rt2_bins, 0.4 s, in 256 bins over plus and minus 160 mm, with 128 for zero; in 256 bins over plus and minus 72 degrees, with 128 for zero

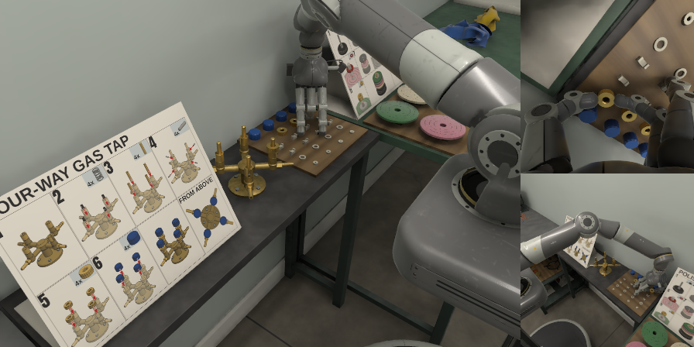R 648 -371 22, -2 2 -100, -64 76 3, 24, tips 0 -27 157, 30 103 172, 0 21 160, -30 104 172. Base. Camera 8 666 727, 49 -62 -61, -79 -62 0

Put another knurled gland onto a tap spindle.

0 127 130 156 128 128 128 240 128 128 128 128 126 129 128 128 128 128 128 128 128 128 128
